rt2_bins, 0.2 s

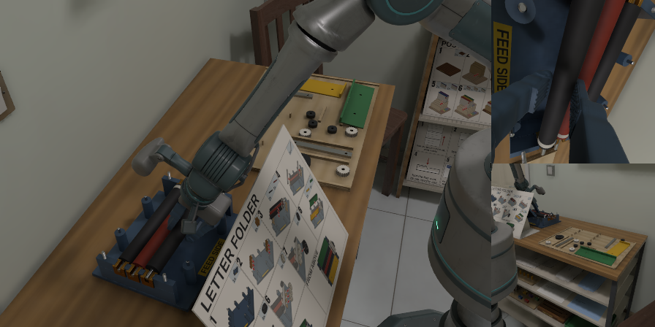R 665 266 81, 49 -8 -87, 87 -3 49, 29. Base. Camera 273 839 816, 29 -70 -65, -93 -36 -3

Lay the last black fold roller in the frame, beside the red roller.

0 128 128 128 128 128 128 131 128 128 128
